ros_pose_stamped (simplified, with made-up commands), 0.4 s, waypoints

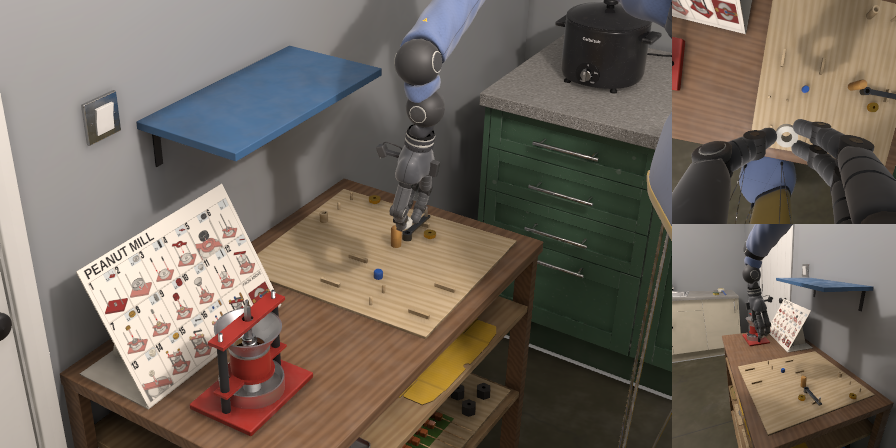R 589 -385 1024, 12 -8 -99, -44 -90 2, 19, tips 0 -21 176, 15 21 178, -15 21 178. Base. Camera 714 1522 2129, 1 -86 -51, -100 -1 -1
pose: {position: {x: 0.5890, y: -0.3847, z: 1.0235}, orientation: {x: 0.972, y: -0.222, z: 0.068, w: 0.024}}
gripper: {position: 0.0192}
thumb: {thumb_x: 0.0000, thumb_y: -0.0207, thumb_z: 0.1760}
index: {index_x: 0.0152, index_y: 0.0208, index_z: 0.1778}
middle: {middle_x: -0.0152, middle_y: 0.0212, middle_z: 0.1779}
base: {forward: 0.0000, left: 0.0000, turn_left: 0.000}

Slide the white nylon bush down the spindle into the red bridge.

pose: {position: {x: 0.6736, y: -0.2609, z: 1.0382}, orientation: {x: 0.998, y: -0.052, z: 0.037, w: 0.013}}
gripper: {position: 0.0043}
thumb: {thumb_x: 0.0000, thumb_y: -0.0121, thumb_z: 0.1732}
index: {index_x: 0.0152, index_y: 0.0140, index_z: 0.1758}
middle: {middle_x: -0.0152, middle_y: 0.0143, middle_z: 0.1759}
